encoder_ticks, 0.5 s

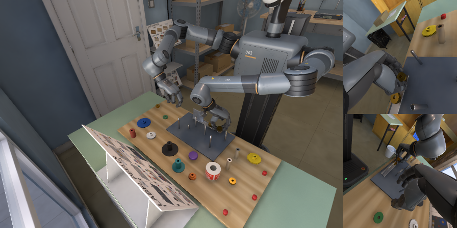R joints 89 83 -88 99 140 -70 -76, 527 -247 135, 0 0 -100, -15 99 0, 45, tips 17 16 124, 26 78 125, 6 78 124, -13 41 66. L joints 94 24 -89 89 118 -104 -144, 451 -4 48, 0 0 -100, 71 -71 0, 26, tips 18 -26 123, 25 -69 124, 6 -67 124, -13 -41 57. Torso joints 607. Base. Camera 1032 288 662, -52 -57 -64, -70 71 -6
3062,2996,1052,3177,3642,1254,1189,45,17,16,124,26,78,125,6,78,124,-13,41,66,3120,2327,1030,3064,3394,863,415,26,18,-26,123,25,-69,124,6,-67,124,-13,-41,57,607,0,0,2048

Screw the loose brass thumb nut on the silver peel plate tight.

3062,2996,1052,3177,3642,1254,1189,46,17,16,124,27,78,125,6,78,124,-13,40,66,3078,2473,1052,3081,3565,1108,877,30,17,-23,123,25,-70,125,6,-71,124,-13,-41,66,607,0,0,2048
